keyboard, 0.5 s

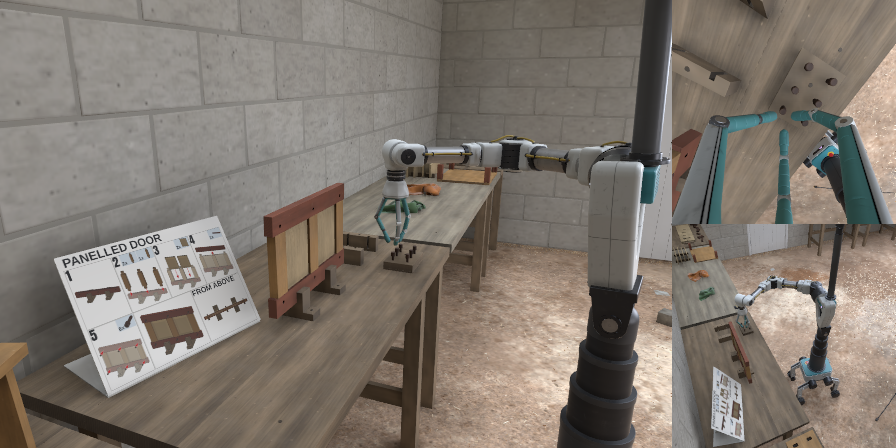R 191 520 1598, 0 100 -1, 91 0 -41, 26, tips 0 -19 199, 17 10 199, -17 10 200. Base. Camera 1439, 0 28 96, 100 0 0

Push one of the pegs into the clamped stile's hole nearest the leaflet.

> f5 w1 x1
